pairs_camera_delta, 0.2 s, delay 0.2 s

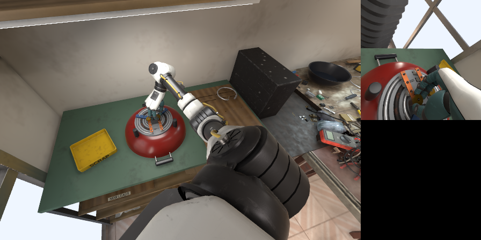R -116 -23 776, 0 63 78, -59 63 -51, 15, tips 15 31 124, 24 61 125, 6 61 125, -10 43 56, -22 42 51. Base. Head -51 51. Camera 732, 0 -63 -78

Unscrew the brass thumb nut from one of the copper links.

position x=+0 y=-2 z=-2 rotation rx=+0.4 ry=+18.9 rz=+23.2 grip=+12 thumb thumb_x=+0 thumb_y=-6 thumb_z=+0 index index_x=+0 index_y=+7 index_z=+0 middle middle_x=+0 middle_y=+7 middle_z=+0 ring ring_x=+0 ring_y=-1 ring_z=+0 little little_x=+0 little_y=+0 little_z=+1 | base forward=+0 left=+0 turn_left=+0.0
